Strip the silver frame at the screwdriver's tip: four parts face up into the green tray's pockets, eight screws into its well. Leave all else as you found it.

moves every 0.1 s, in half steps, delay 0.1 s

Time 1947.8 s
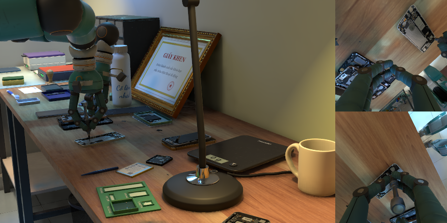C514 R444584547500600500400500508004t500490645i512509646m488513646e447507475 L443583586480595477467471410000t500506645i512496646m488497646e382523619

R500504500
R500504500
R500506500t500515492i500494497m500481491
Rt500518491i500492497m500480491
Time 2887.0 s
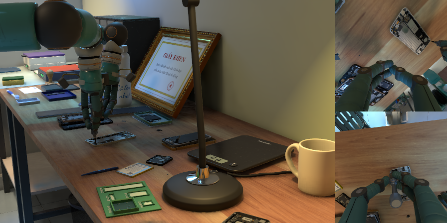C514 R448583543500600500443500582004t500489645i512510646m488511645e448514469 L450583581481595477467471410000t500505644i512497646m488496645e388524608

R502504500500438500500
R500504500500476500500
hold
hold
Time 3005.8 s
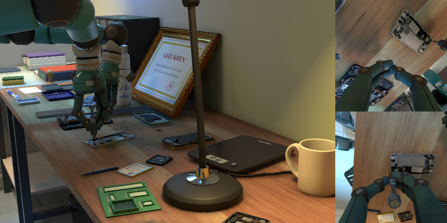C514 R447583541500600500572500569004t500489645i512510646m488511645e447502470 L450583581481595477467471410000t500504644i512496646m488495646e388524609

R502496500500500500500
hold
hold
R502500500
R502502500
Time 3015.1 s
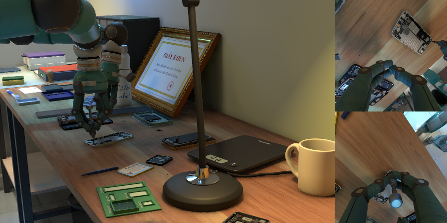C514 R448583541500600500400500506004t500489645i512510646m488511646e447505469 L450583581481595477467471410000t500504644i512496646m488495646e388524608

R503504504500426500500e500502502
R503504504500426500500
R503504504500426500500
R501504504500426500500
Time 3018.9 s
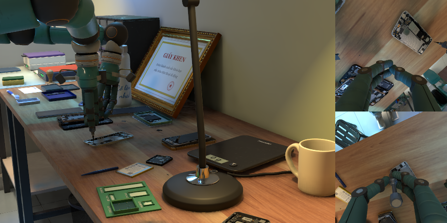C514 R447580541500600499494501600004t500489645i512510646m488511646e447502469 L450583581481595477467471410000t500504644i512496646m488495646e388524609

R498500500502554500500
R500500500500520500500
hold
hold
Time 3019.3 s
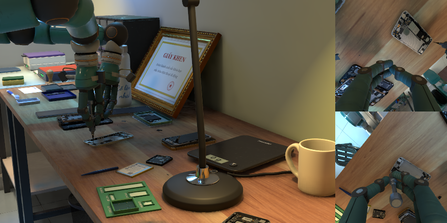C514 R446580541500600500526500597004t500489645i512510646m488511646e446501470 L450583581480595477467471410000t500504644i512496646m488495646e388524608

hold
R498500502500538500500e499492504
R498500502500574500500
R498500502500588500500
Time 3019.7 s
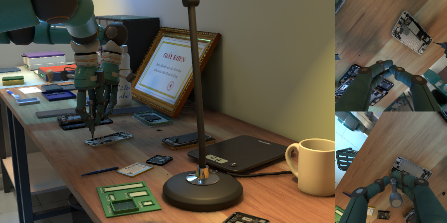C514 R446580542500600500550500586004t500489645i512510646m488511646e446500470 L450583581481595477467471410000t500504644i512496646m488495646e388524608

R501500504500590500500e499492504
R501500504502590500500
R503498504502590500500
R502500502500590500500
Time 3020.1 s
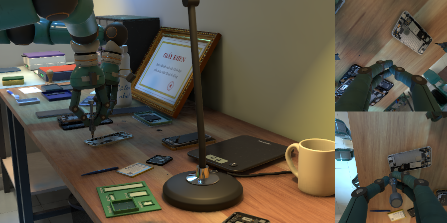C514 R446580543500600500593500537004t500489645i512510646m488511646e446499471 L450583581481595477467471410000t500504644i512496646m488495646e388524609

R503500504500590500500e498490511
R503500504500590500500
R503498504500590500500
R502502502500590500500
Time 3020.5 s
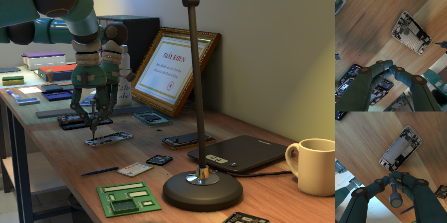C514 R447580543500600500596500472004t500489645i512510646m488511646e446498473 L450583581480595477467471410000t500504644i512496646m488495646e388524608

R504500501500590500500e498490502
R504498501502590500500
R504498499502584500500
R505504495500554500500
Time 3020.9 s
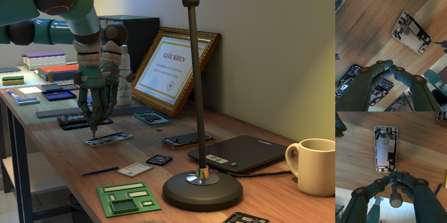C514 R447580543500600500560500420004t500489645i512510646m488511646e446496473 L450583581481595477467471410000t500504644i512496646m488495646e388524609

R505510495
R504510497500504500500
R502508500
R500508500
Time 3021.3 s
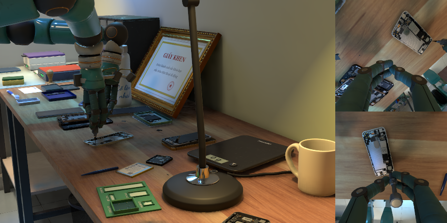C514 R448582543500600500552500414004t500489645i512510646m488511646e446497473 L450583581481595477467471410000t500504644i512496646m488495646e388524609

R500506500
R500504500
R500502500
hold
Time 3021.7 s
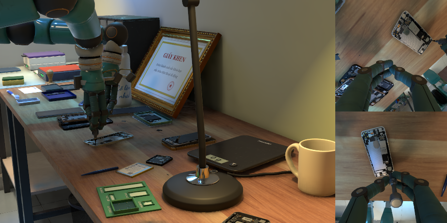C514 R448583543500600500552500414004t500489645i512510646m488511646e446498473 L450583581481595477467471410000t500504644i512496646m488495646e388524609

hold
R500502500
hold
R500498500
R500494500
R500492500
hold
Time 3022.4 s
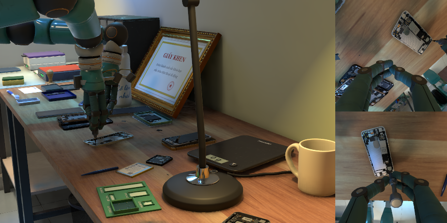C514 R448582543500600500552500414004t500489645i512510646m488511646e446498472 L450583581480595477467471410000t500504644i512496646m488495646e388524609

R500498498
R498500498
R498502498
R500504498
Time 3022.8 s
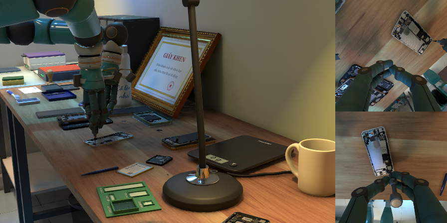C514 R448582542500600500552500414004t500489645i512510646m488511646e446497472 L450583581481595477467471410000t500504644i512496646m488495646e388524609

hold
R500504500t500520490i500484492
R500504500
R500504500
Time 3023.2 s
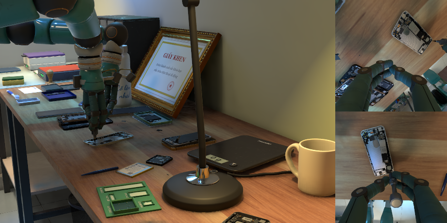C514 R448583542500600500552500414004t500489645i512510646m488511646e446498472 L450583581481595477467471410000t500504644i512496646m488495646e388524609

hold
hold
R500502500500470500500e499496506
R498502500500438500500
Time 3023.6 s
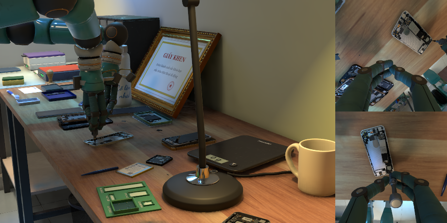C514 R448583542500600500554500416004t500489645i512510646m488511646e446498472 L450583581481595477467471410000t500504644i512496646m488495646e388524609

R498504500498416500500
R498504498498404500500
R498504498500398500500e502508498
R497504496500398500500
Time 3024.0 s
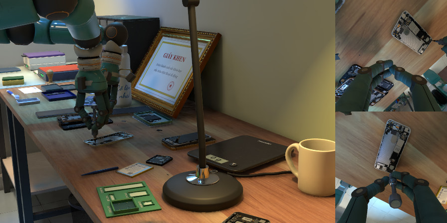C514 R448583542500600500596500473004t500489645i512510646m488511645e446499472 L450583581480595477467471410000t500504644i512496646m488495646e388524608

R495504497500398500500
R495504497498396500500e501506496
R497504496498396500500
R499504496500404500500
